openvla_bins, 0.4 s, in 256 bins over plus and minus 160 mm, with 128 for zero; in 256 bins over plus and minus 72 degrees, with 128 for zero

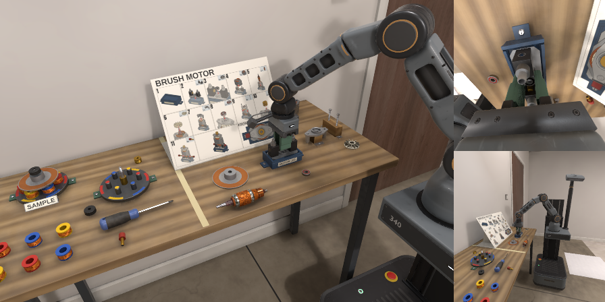R 180 -25 1044, 8 83 55, -39 -48 78, 20. Base. Camera 634, -6 -83 -56

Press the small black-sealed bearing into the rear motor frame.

129 137 133 128 128 128 0 128 128 128
